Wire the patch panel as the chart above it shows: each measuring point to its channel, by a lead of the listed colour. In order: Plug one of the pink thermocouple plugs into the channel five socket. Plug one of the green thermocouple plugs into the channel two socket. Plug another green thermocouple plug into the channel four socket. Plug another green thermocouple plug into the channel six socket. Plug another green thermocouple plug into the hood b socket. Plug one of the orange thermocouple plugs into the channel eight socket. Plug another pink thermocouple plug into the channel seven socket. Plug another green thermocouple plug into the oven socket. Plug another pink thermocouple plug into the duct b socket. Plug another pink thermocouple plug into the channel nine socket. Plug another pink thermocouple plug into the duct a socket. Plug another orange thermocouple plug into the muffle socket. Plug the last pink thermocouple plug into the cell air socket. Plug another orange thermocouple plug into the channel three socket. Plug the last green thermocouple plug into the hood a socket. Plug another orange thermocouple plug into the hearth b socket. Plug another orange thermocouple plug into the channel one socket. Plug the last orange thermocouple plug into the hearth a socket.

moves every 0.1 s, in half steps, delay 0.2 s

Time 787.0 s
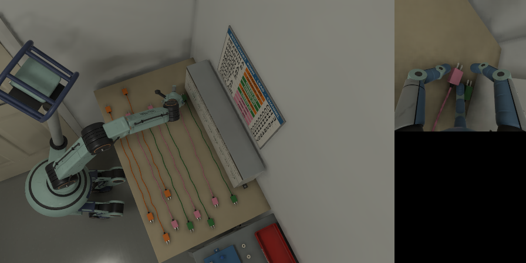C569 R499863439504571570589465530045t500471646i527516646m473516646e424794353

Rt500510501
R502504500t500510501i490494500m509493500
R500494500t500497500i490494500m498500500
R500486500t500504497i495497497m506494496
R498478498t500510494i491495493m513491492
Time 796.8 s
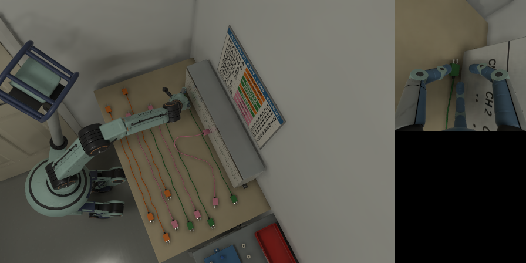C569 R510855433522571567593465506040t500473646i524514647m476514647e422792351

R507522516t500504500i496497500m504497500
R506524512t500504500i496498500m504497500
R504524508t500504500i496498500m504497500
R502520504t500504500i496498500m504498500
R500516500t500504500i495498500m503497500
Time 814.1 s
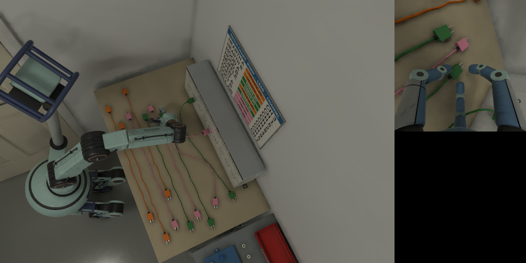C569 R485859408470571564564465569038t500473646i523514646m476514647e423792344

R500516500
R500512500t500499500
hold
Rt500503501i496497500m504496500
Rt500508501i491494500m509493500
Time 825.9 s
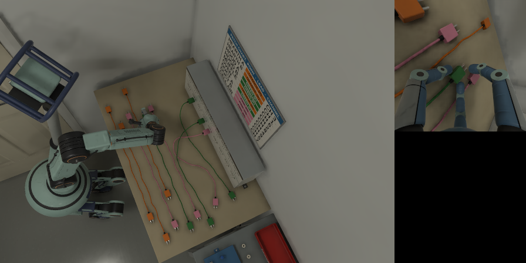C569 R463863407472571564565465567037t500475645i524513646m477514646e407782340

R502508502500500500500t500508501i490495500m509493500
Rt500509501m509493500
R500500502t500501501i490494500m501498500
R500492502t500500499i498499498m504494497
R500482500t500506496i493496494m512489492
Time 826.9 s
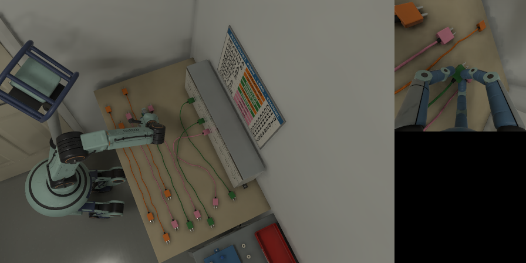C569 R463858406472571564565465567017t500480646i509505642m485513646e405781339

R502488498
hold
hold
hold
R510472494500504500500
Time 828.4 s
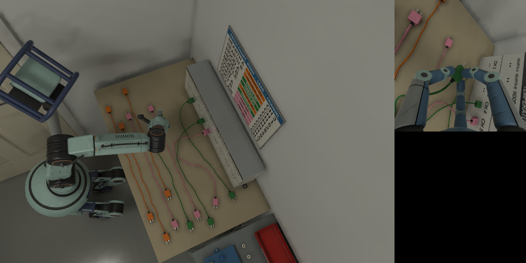C569 R484834393503571570590467529019t500479646i510506642m482511646e397778335

R553492466500540502500
R553498466500540502500t500509496i498499499m508491495
R555502466500540500500t500510496i496498498m510490494
R553506468500540500500t500511495i494497497m512488493
R553510468500540500500t500513494i494497496m514487492
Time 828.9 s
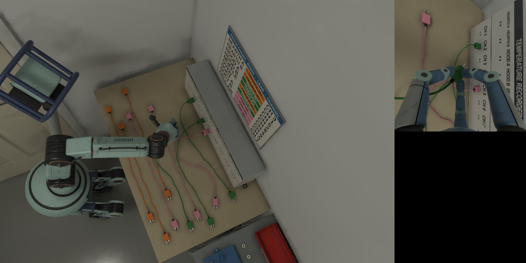C569 R500831383528571565595469494019t500480645i510505642m482511646e396778335

R555514468500540500500t500514494i494497497m515485491
R555518468500540500500i497498498
R557524470500540500500m513484491
R559530470500540500500
R561536472500538500500
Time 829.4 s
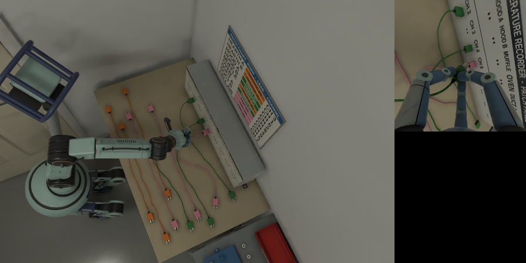C569 R515835374549571551586470460012t500481645i502501638m484513646e398779335

R563540476502538500500
R561542482502532500500
R558542490500522500500t501513494m512482491
R548530498498512500500
R536518505
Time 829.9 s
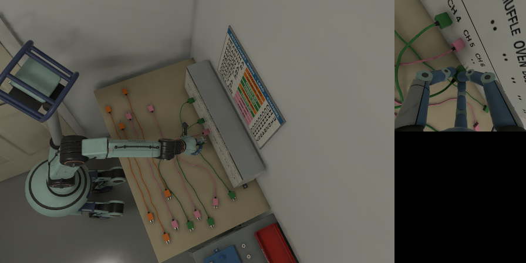C569 R532845367562571534569471434011t500481645i502501638m484513646e407782336

R518508503t501511495i502502502m509484493
Rt501506497i508504505m503488497
Ri509505505m502490497
Rt501506497m503490497
R500500502
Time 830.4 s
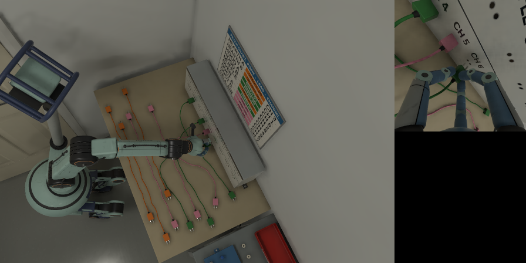C569 R539849367563571531567471432016t500481645i506504641m482512647e415786337

Rt501505498m506492497
R500500500500500498500
R502500502492496494500
R506500504484492493500m508493496
R508500504
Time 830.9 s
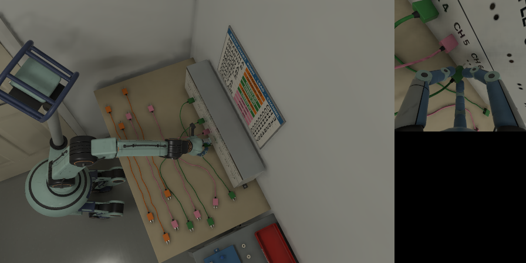C569 R539849367563571531567470432021t500480645i511506643m480511647e415786337

R508500502496498498500
R508500504
R508500506
R510502504
R510502504
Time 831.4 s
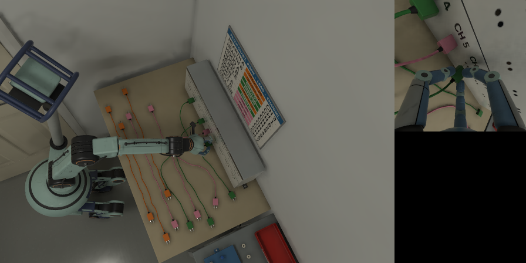C569 R541849368565571528568463437020t500480645i511506643m481511647e416787338

hold
hold
Rt500507497i498499499m509491495
Rt500505498i499500500m507493496
R502500500t500507497i498499499m509492495
R506500502502500502500t500511495i494496496m515489492
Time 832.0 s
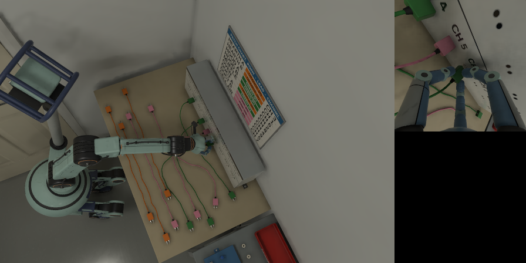C569 R542849368565571528568463437020t500480645i511506643m481511646e417787338

R510502504t500514494i491495495m517487491
R516506505502502500500t500516492i489494493m520485488
R520506507502502500500t500518491i490494493m523482485
R522504509t500521489i491495493m526480482
R520506509t500523487i492495494m528478479
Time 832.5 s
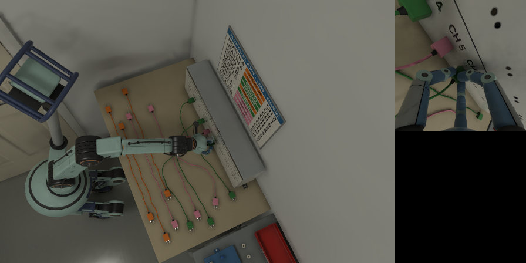C569 R544849369564571529568464436010t500482645i501500637m483512646e419789339

R516506507t500525485i490495492m533479474
Ri491495493
Rm533480475
hold
Rt500519490i494497496m525483483
R508504502t500507497i498499499m509494496
R502502500t500499500i501501500m499500500
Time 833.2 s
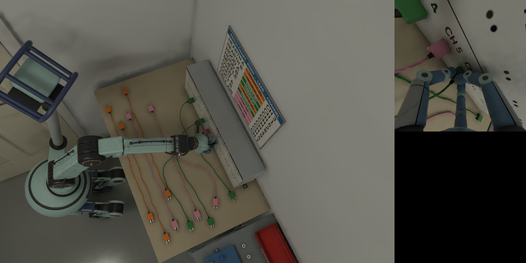C569 R545849370564572529568465436012t500482644i497498634m484512645e421790339

R498500498t500497500i503502501m497501500
R494500496t500495500i505503501m496502500
R486500492t500492501i516509508m494502500
R478494487t500492502i519511510m494501501
R471478477t500497501i518511509m497500500
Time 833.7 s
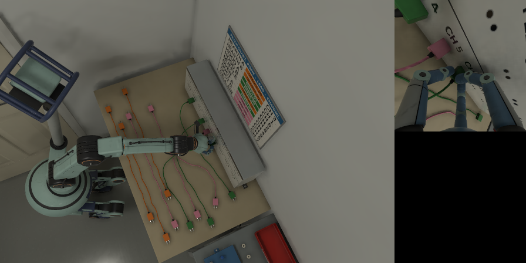C569 R545849369564571529568465436015t500478645i499500634m481514646e420789339

R469464463i513507506m499499501
R476448443t500501500i508504503
R486440428500502502500
R501446420500508502500i502502501
R513454414500514500500
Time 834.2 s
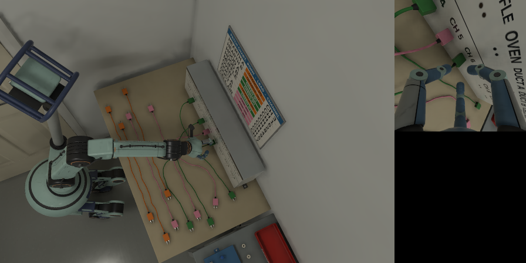C569 R538842361564571529568464436038t500472646i522512646m476514647e412784336

R525470411500518500500i501501500
R533484409500520500500i501500500
R543500411500522500500
R549516414500522500500
R553530422498522500500
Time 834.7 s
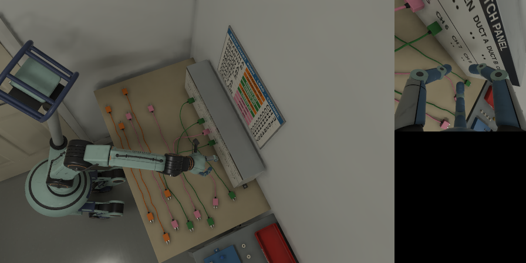C569 R542831337567571521560465428039t500472646i524514646m476514647e413785332

R556542430498522498500
R556556440500522498500
R554566448500520498500
R547566462500516498500
R537560475500512498500
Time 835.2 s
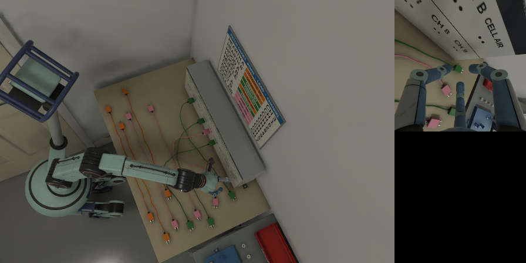C569 R556840316570571507544465417039t500472646i524514646m476514647e427794327

R524548487498508500500
R514536496
R506520500
hold
hold
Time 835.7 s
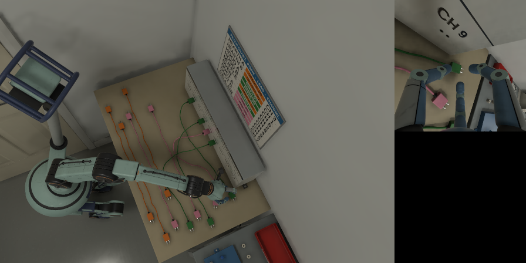C569 R565855310570571500536465414039t500472646i524514646m476514647e435802325

hold
R508504498t500504500i496498500m505497500
R516510497
R520516499t500504500i496498500m505497499
R520516501t500504500i496498500m505497499
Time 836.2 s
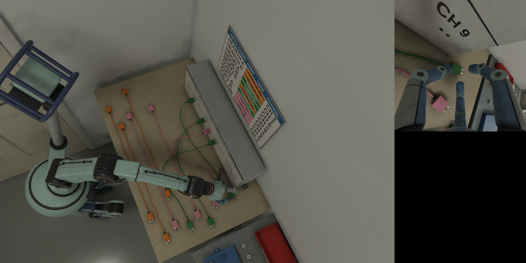C569 R566856309570571500536465414035t500474646i522513646m478513647e436803325

R514520502t500504500i496498500m505497500
R510520502t500504500i496498500
R504518500t500504500i496497500m504498500
R502514500t500504500i496497500m504497500
R502514500t500504500i496497500m502497501
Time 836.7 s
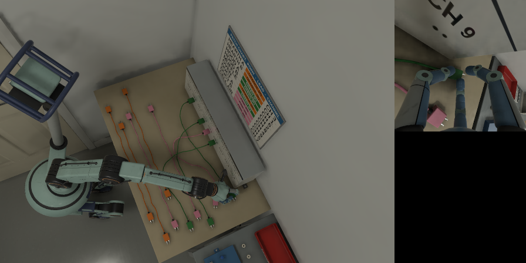C569 R570861309570571500536465414021t500480646i517510647m486509646e441808325

R500514500t500504500i496498500m502496501
R496514502500496500500t500504501i495498500m501496501
R490512506500494500500t500504501i495498500m501495501
R480510509500490502500t500504501i495497500m501495501
R472508515500486502500t500504500i495497500m501495501
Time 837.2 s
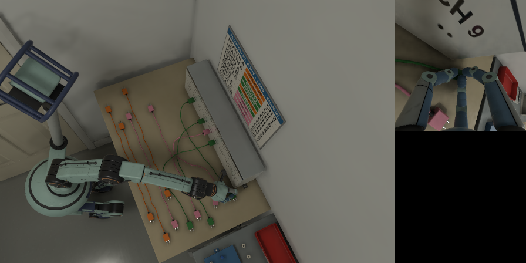C569 R569862310571570501537464414006t500488646i511506647m495507646e440807325

R467508519500482502500t500504500i494497499
R465508519500482502500t500502500i496499498m498496500
R467506519502482502500t500506497i488494494m505492496
R469506519502482502500t500512493i481490488m513487490
R476506515500486502500t500515491i476488484m517485486
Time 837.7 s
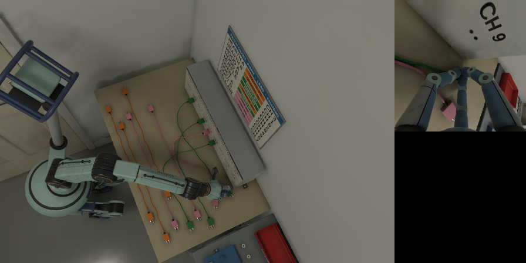C569 R562863314570570511548464420001t500493647i510504648m498506646e435801325

R484504511500492502500
R492494504m516486487
R496482502i478491485m516487487
R498478500500504500500t500505496i487496491m507492493
R498480502500510500500t500488500i504506498m489503500
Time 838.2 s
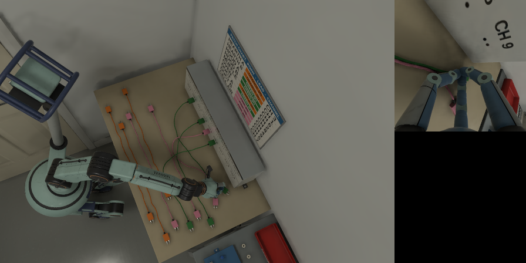C569 R557862317568571517555465424000t500494646i509501647m499505646e431798325

R498486504500516500500t500480500i516513499m476510501
R498490504500522500500t500480501i517514501m476511502
R496490504500528500500t500485501
R494488504500532500500
R494488506500534500500m497501500
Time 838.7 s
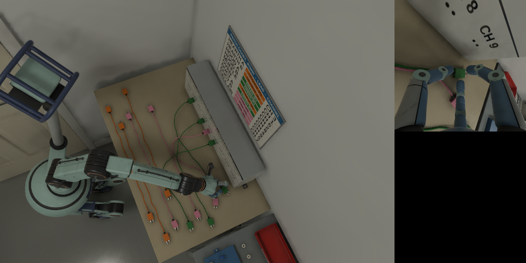C569 R557858318570571507544465417035t500474646i522513646m478513646e429796327

R494492508500534500500
R492496510500532500500
R492498508500528500500
R494500506500524500500
R496502506500520500500
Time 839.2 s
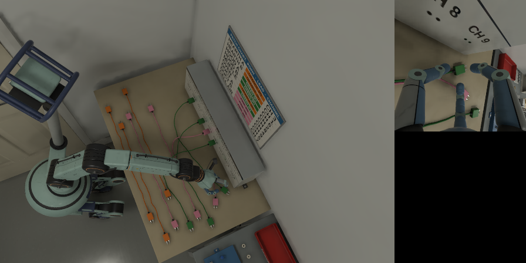C569 R555856320569571487518465408045t500469647i526515647m473515647e426793332

R498504504498514500500
R498504502498510500500
R500502500500506500500
R500502500
hold
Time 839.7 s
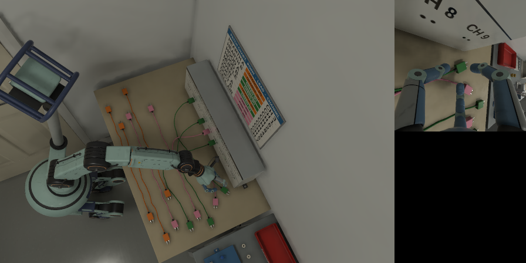C569 R554856320567571476505465407045t500469647i526515647m473515647e427794334

hold
R512502494
R524506487500498500500
R532512485
R530514485500498500500
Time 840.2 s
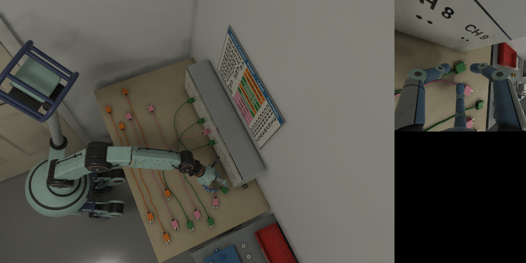C569 R555857319567571476504465406045t500469647i526515647m473515647e428794334

R524520489
R516524491
R510522494
R504518496
R502514500
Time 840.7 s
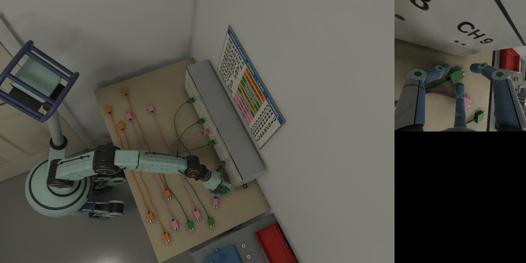C569 R562862316567571477506465407045t500469647i526515647m473515647e434800333

R500514500
R500514498
Rt500510501i489493500m509493500
hold
R502508498t500510501i488493499m509493500
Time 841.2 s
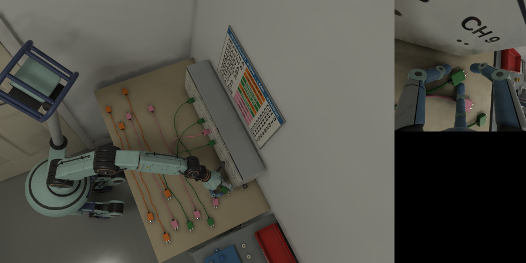C569 R562863316567570478505465406043t500472646i526515647m475516646e435801333

R500498498t500500499i496498498m502497499
R500490498t500505497i492496495m509492495
R498480498t500511494i488493492m515488490
R492472498t500507497i495497497m508493495
R490470498t500505498i501500500m503493497
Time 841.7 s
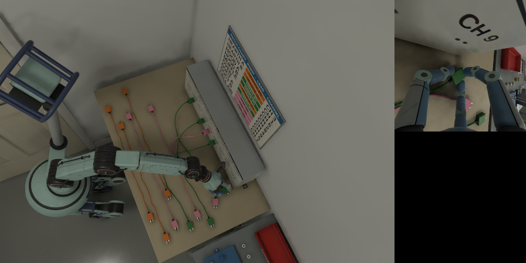C569 R562862316567571477505465406021t500479646i512507644m482513646e435801333

R488472498m501492498
R488476498m501491498
R490484498m503492498
hold
hold
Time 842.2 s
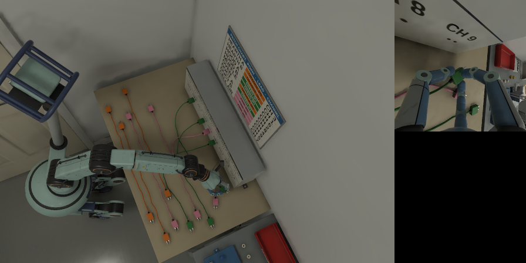C569 R559855315567571477505465407020t500480646i510505642m482513646e431798333

hold
R493478516500498500500
R481456533500494500500
R468450555500484500500
R460454571500474500500
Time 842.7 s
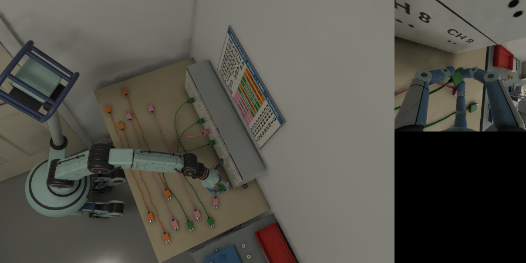C569 R558851318567571478507465407020t500480646i510505643m482513646e430796333

R457458579502468502500t500506498i499500500m505491497
R455462582502466502500t500507497i497499499m507490496
R453468584502464502500t500509496i496498498m509489494
R453472584500462502500t500510495i495497497m511489493
R457474581500462502500t500512494i494497496m513487492
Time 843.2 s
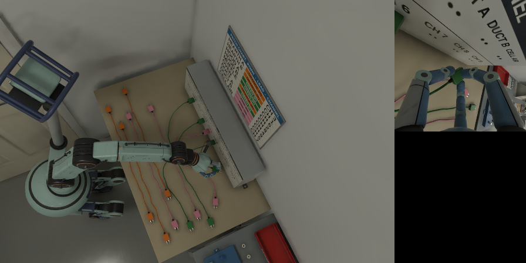C569 R547840338570571496530465411019t500480646i509505642m482512646e418787336

R457476581502462502500t500513494i494497496m514486491
R459476581502462502500i496498498m513485492
R459478583502462502500m511484492
R457480587502462502500i500499500
R457482591502462502500
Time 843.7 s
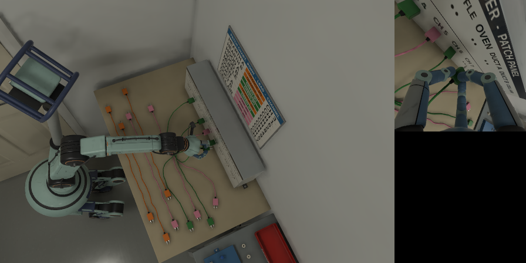C569 R535833361567572520559465427012t500481645i502502638m484513645e408782336

R461482593500464502500
R467484591500468502500i499500500m511483492
R479490587502476500500
R494494574502484500500m510482492
R510496552t500509496i502501501m507483493
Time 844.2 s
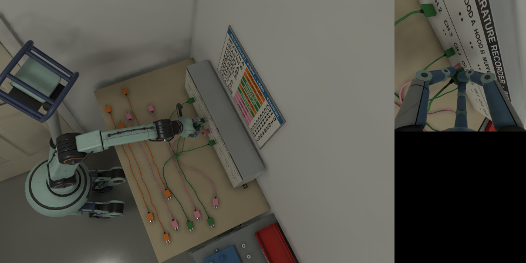C569 R525828386557572539579466448012t500481645i502501638m484513645e405781338

R517500529t500508497i503502502m506484494
R512500512t500506498i507504504m502488497
R504500504t500505498i508504504m502491498
Ri506503503
Rm505493497
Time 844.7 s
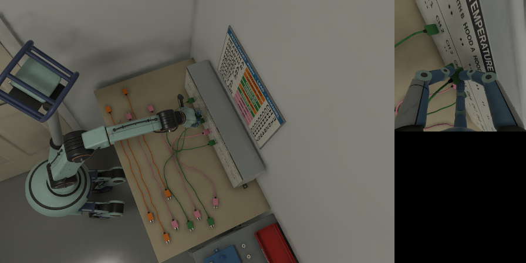C569 R527828396555572542581467452017t500479646i506504641m481511646e410784341

Ri501500500
R506498504494502500500
R512498506490504500500
R512500506
R510500504498502498500
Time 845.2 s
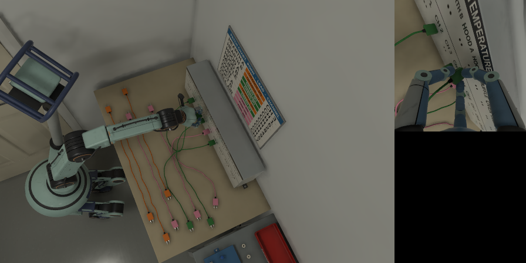C569 R528827396555573540581465452020t500480646i510506643m480511647e411784342

R510498504
R510500506
hold
hold
Ri499500500m507493496
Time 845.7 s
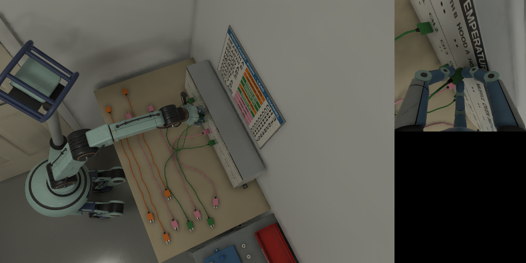C569 R531828397556574538580464452020t500479646i510506643m480511647e414786343

Rt500505498m506493496
R502500500500502500500t500506498i498499500m508492496
R504502502502508500500t500511495i493496496m513489492
R508502504504516498500i493496496m514489492
R514504506504518498500t500511495
R518506509504516498500t500513494i494497496m517488490
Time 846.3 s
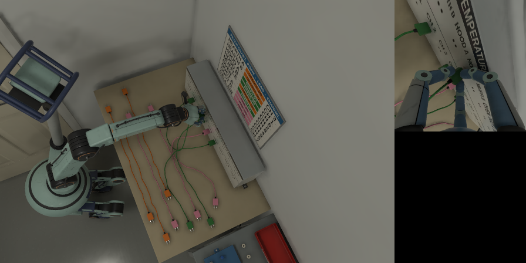C569 R531828397558573536578464448016t500481645i506503641m481510645e414786344

R520506509t500515493i493496495m519487488
R518506509t500517491i491495493m523486486
R514506508t500520489i491495493m525485484
Rt500523487i491495493m528483480
Rt500524486i491494493m530482479
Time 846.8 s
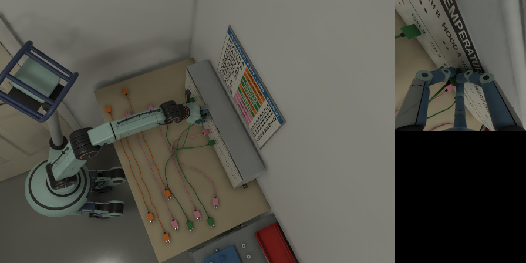C569 R534828398562572532572464441010t500482644i499499635m483509644e415787345

hold
Rt500518490i494496495m523485485
R504504504t500506497i498499499m509494496
R498502500t500499500i501501500m499500500
R494500498t500497500i503502501m498501500
R490498496t500496500i505503501m496501500
R484498491
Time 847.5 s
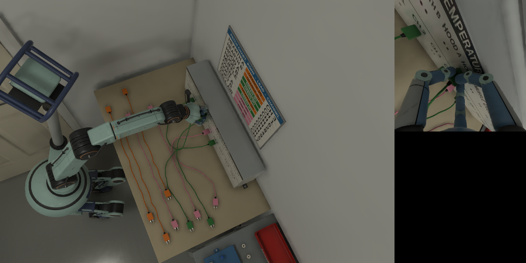C569 R534828399562572532572464441013t500481645i498500635m482511645e415787345

R476494489t500498500i503501501
R462476493500498500500i505502502
R448458500500494500500i510505505m501500500
R430444508500484500500t500498501i515508508m500501501
R421440521500472502500t500497501i515508507m499501501
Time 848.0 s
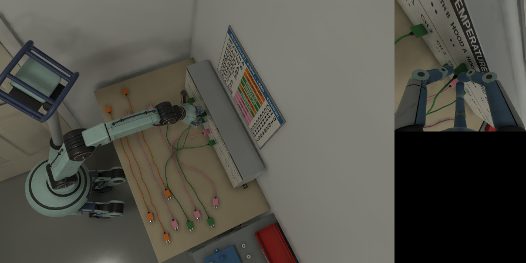C569 R528826397562571533572464441019t500476645i503502636m478512645e409783342

R413446529500464502500t500497501i512507505
R413458533500460500500t500498501i507504503m499501501
R413472537500460500500i504503502m499501501
R415482539500460502500
R417494537500460502500i502501501
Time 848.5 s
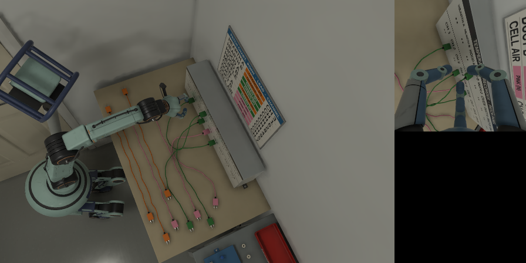C569 R507812403552571547585464461035t500473646i521512645m477513646e396778336

R419502537500460502500
R421510537500460502500
R421518539502460502500
R425526536502460502500
R427532534500460502500
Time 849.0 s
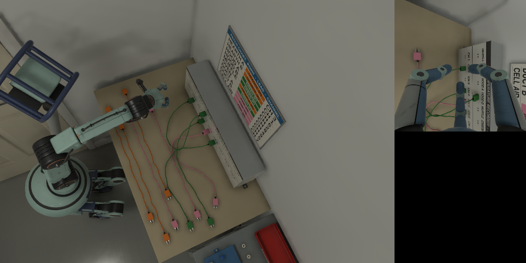C569 R484810414532572562593464493038t500473646i524514646m476514647e389776332

R429538534500460502500
R431542536500460502500
R433548534500460502500
R435556532500460502500
R435566532500460502500
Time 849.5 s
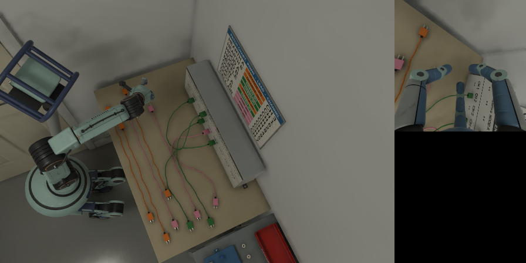C569 R464819424508571570589464527039t500473646i524514647m476514647e387776331

R437570532502462502500
R439580532502462502500
R445584528500464500500
R453584524500472500500
R463578517500484500500
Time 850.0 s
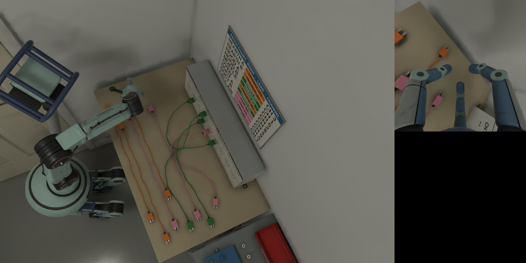C569 R446837432482571568575465556039t500473646i524514647m476514647e392777334

R476560511500492500500
R488542504
R496522502
hold
R500500500
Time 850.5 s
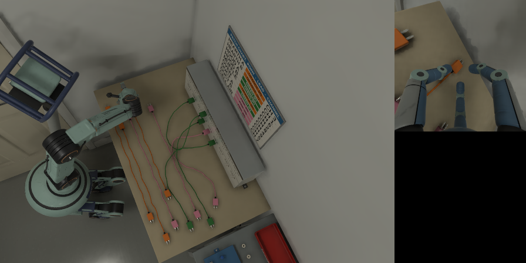C569 R437855437472571565565464567039t500473646i524514647m476514647e397778339

hold
R500500502
R496506514
R493512524
R491520526
R493524520
